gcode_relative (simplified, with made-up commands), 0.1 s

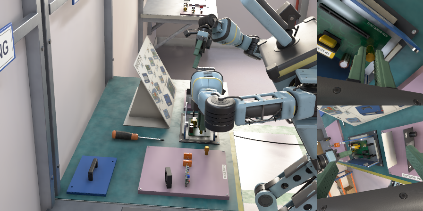R 461 -304 178, 24 72 -65, 0 -67 -74, 110. L 425 76 35, 0 0 -100, -37 93 0, 14. Base. Camera 482 1750 877, 6 -91 -41, -100 -8 3

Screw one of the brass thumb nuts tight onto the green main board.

T2 G91 G1 X-0.4 Y-0.1 Z-0.1 A0.0 B0.0 C-12.4 S0.3
